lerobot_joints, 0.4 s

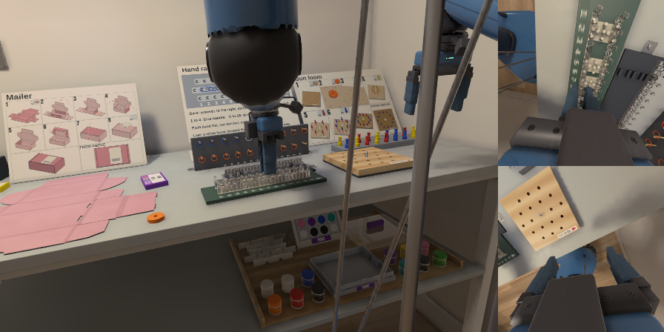R joints -5 -2 119 -1 -109 5, 435 -187 164, 14 0 -99, 0 -100 0, 94. L joints -2 -5 103 0 -97 111, 402 202 55, 0 0 -100, 95 31 0, 15. Torso joints 755. Base. Camera -231 215 250, 96 5 -28, 3 -100 -8
{"right_j1.pos": -5.2, "right_j2.pos": -2.1, "right_j3.pos": 118.7, "right_j4.pos": -0.9, "right_j5.pos": -108.6, "right_j6.pos": 4.6, "right_grip.pos": 100, "left_j1.pos": -2.4, "left_j2.pos": -5.4, "left_j3.pos": 102.7, "left_j4.pos": 0.1, "left_j5.pos": -97.2, "left_j6.pos": 110.7, "left_grip.pos": 16, "t1.pos": 755.2, "forward.pos": 0.0, "left.pos": 0.0, "turn_left.pos": 0.0}

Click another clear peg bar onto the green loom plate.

{"right_j1.pos": -5.2, "right_j2.pos": -2.1, "right_j3.pos": 118.7, "right_j4.pos": -0.9, "right_j5.pos": -108.6, "right_j6.pos": 4.7, "right_grip.pos": 100, "left_j1.pos": -2.4, "left_j2.pos": -5.4, "left_j3.pos": 103.9, "left_j4.pos": 0.1, "left_j5.pos": -98.5, "left_j6.pos": 110.8, "left_grip.pos": 13, "t1.pos": 755.2, "forward.pos": 0.0, "left.pos": 0.0, "turn_left.pos": 0.0}
